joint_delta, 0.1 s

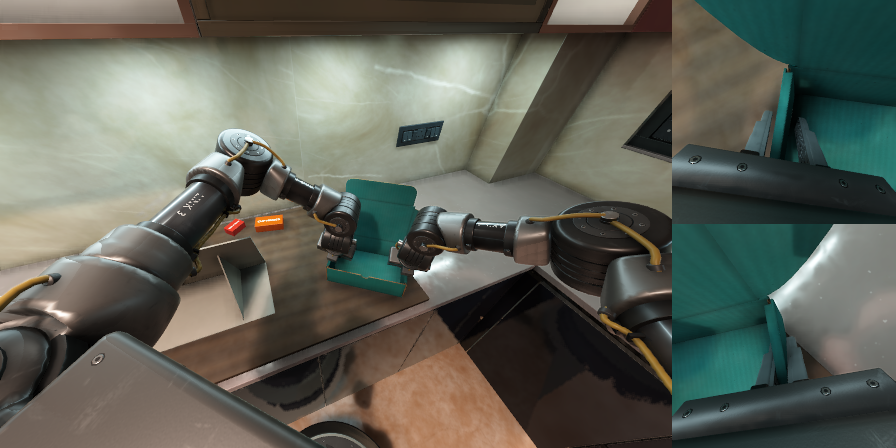R joints 91 -1 -117 80 -56 -23 -16, 625 -3 38, 50 5 -86, 13 -99 1, 9. L joints 94 19 -122 100 -68 -31 -6, 591 220 38, 47 21 -86, 8 -98 -20, 31. Torso joints 773. Base. Head 22 42. Camera 122 32 617, 69 28 -67, 37 -93 0

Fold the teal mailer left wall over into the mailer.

R490502485509521460498491 L497461481499448447570506 T498 B500500500
